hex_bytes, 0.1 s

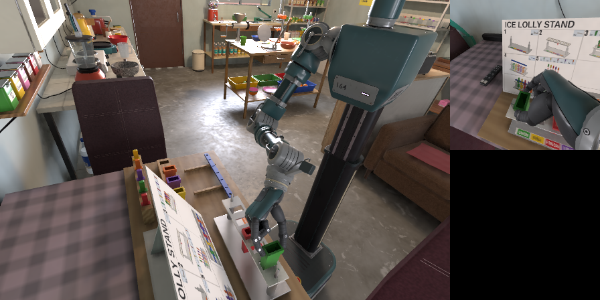R 138 500 318, 26 76 -60, -92 1 -40, 27, tips 15 17 124, 15 73 125, 6 45 63, -10 43 56, -22 41 51. Camera 673, 3 58 82, 100 -6 0

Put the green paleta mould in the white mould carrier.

799805872800800800E10800800800800800800800800800800800800800800800
